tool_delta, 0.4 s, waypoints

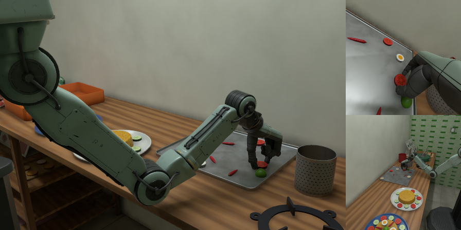R 275 524 1017, 0 100 0, 83 0 56, 23, tips 19 26 149, 20 85 150, 8 53 86, -13 48 77. Base. Camera 547, -1 33 95, 100 4 0

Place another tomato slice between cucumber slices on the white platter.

R517491486500500495484t501505499i501496499m500500497r500500498 B500500500
